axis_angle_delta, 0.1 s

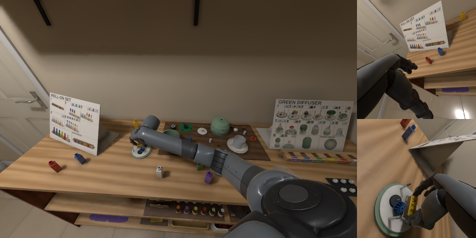R 662 -37 43, 17 -12 -98, 63 78 1, 29, tips 17 13 124, 26 73 125, 6 45 64, -14 43 56. L 426 428 291, 0 1 -100, -100 0 0, 96, tips 17 13 122, 29 -106 123, 6 -107 125, -18 -107 121. Base. Head -25 38. Camera 128 -37 611, 71 -33 -62, -43 -90 0

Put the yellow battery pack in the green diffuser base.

right position: -0.1 0.0 -0.2; rotation: 0.86 -0.40 0.32 1.6; gripper: 1.4; thumb: 0.5 2.9 -0.5; index: -0.2 -2.6 -0.8; middle: 0.0 0.0 0.0; ring: 0.0 0.0 0.0
left position: 0.0 0.0 0.0
base: 0.0 0.0 0.0
head: 0.1 0.0
